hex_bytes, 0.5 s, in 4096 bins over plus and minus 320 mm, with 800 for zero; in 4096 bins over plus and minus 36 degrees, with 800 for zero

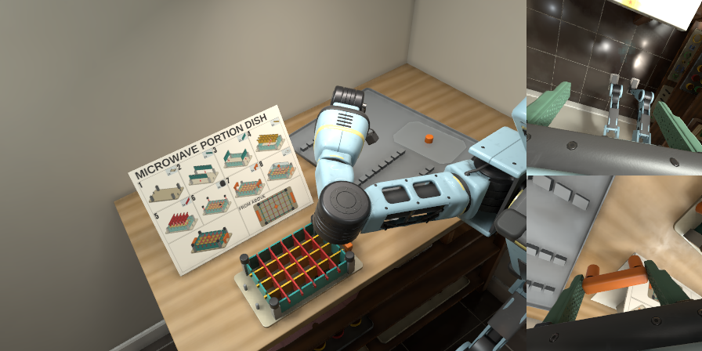R 80 786 814, -21 98 4, -18 0 -98, 77. L 399 658 48, 0 100 0, -59 0 81, 110. Base. Camera 905, -9 70 71, 99 13 0

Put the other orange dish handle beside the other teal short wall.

694B4684F725812403636800800800800800800000800800800
